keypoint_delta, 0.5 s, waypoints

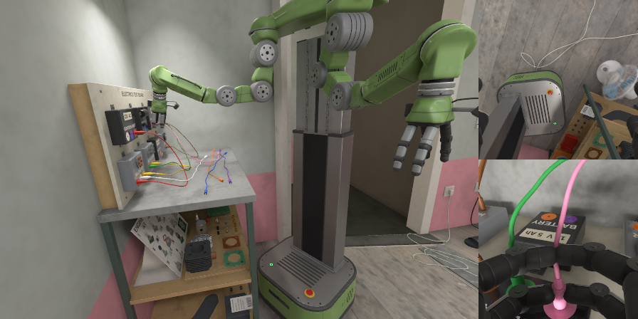R -418 117 1101, -28 91 30, 12 35 -93, 0, tips 18 -7 130, 18 5 130, -18 11 130, -18 -10 130. L 426 179 492, -1 100 0, -86 0 -51, 126, tips 18 74 147, 18 -74 147, -18 -74 147, -18 74 147. Base. Camera 1199, -2 28 96, 100 7 0

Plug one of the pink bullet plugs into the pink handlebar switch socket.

R501500500495490524502508474t501484501i500518501m500511501r500488501 L495500499502501500502500500 B500500500
